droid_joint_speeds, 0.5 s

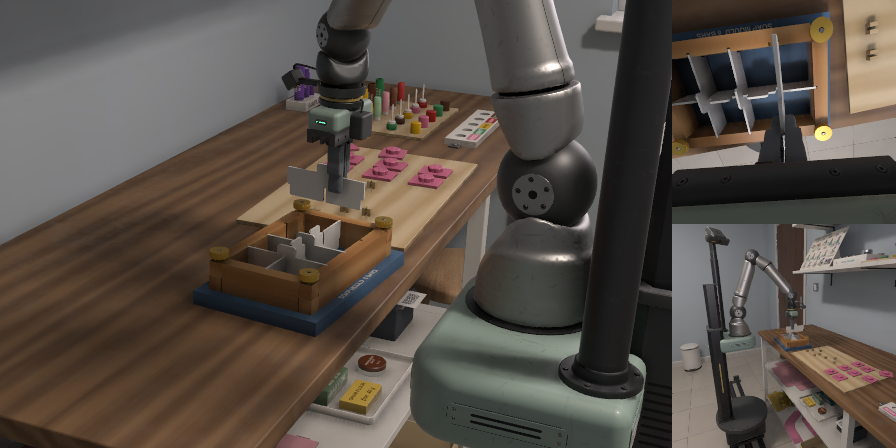R joints 5 14 -26 127 9 40 -30, 377 -180 143, 0 -1 -100, -12 -99 1, 2. Torso joints 503. Base. Camera -169 1185 639, 35 -87 -36, -92 -38 4

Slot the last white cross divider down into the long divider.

[0.04, 0.11, 0.07, 0.09, 0.09, -0.19, -0.11, 1.00, 0.000, 0.000, 0.000, 0.000]
